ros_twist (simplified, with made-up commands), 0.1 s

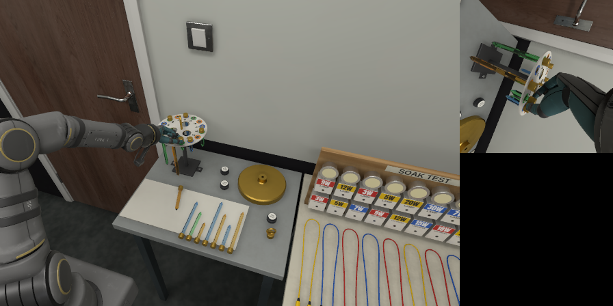R 605 -34 216, 45 -69 -56, 80 59 -9, 2, tips 13 30 104, 13 55 105, 5 34 54. Base. Camera -36 -402 847, 69 21 -69, 30 -95 1

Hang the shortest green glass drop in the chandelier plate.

twist: {linear: {x: 0.001, y: 0.000, z: -0.008}, angular: {x: 0.00, y: 0.00, z: 0.00}}
gripper: {position: 0.000}
thumb: {thumb_x: 0.000, thumb_y: 0.000, thumb_z: 0.000}
index: {index_x: 0.000, index_y: 0.000, index_z: 0.000}
middle: {middle_x: 0.000, middle_y: 0.000, middle_z: 0.000}
cmd_vel: {linear: {x: 0.000, y: 0.000}, angular: {z: 0.00}}
